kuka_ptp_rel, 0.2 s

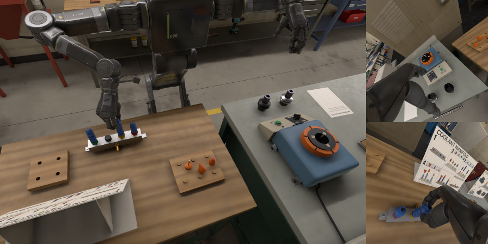R joints 99 88 -115 134 -139 68 -96, 358 -373 976, 1 3 -100, 90 -43 0, 20, tips 15 27 124, 24 63 126, 6 61 125, -10 43 56, -22 42 51. L joints 102 86 -61 128 91 -94 41, 334 350 1224, 0 0 -100, -100 0 0, 96, tips 15 12 123, 21 -106 124, 4 -106 125, -13 -107 122, -28 -104 102. Torso joints 361. Base. Camera 917 -317 1640, -57 25 -78, 33 94 6

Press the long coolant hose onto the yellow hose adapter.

R: PTP_REL {A1 -0.25, A2 -0.19, A3 -0.12, A4 -0.17, A5 -0.29, A6 -0.20, A7 0.26}
R: GRIP(20.8)
R: SET_thumb({thumb_x 0.1, thumb_y -5.7, thumb_z 1.2})
R: SET_index({index_x 0.5, index_y 4.0, index_z 0.6})
R: SET_middle({middle_x -0.4, middle_y 2.9, middle_z 0.7})
L: PTP_REL {A1 -0.01, A2 -0.06, A3 -0.01, A4 -0.03, A5 -0.03, A6 -0.01, A7 0.02}
